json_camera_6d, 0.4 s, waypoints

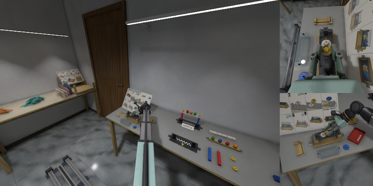R -79 238 1154, -64 43 64, 55 -33 77, 30. Camera 771, 0 -92 -40
{"arm": {"position": [-0.079, 0.238, 1.154], "rotation": [-0.541, -0.841, 0.019, 0.546, -0.334, 0.768], "gripper": 0.030}}

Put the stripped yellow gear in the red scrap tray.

{"arm": {"position": [-0.079, 0.239, 1.154], "rotation": [-0.540, -0.842, 0.020, 0.549, -0.333, 0.767], "gripper": 0.000}}
